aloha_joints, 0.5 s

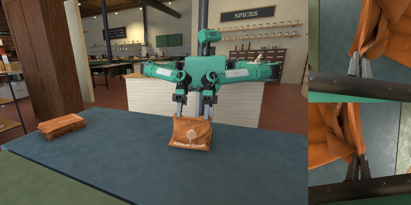R joints 97 20 -99 79 64 -67 -24, 796 -67 141, 61 0 -79, 79 0 61, 5. L joints 94 20 -93 79 60 -70 -25, 796 65 140, 61 -1 -79, -79 0 -61, 4. Torso joints 553. Base. Camera 1552 101 459, -89 -35 -30, -35 93 -5
[1.632, 0.355, -1.626, 1.375, 1.043, -1.217, -0.436, 0.04, 1.694, 0.350, -1.722, 1.372, 1.111, -1.169, -0.414, 0.05, 0.553, 0.000, 0.000, 0.000]

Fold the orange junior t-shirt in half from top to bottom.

[1.579, 0.427, -1.690, 1.596, 0.853, -1.207, -0.222, 0.03, 1.646, 0.415, -1.779, 1.596, 0.898, -1.170, -0.182, 0.04, 0.554, 0.000, 0.000, 0.000]
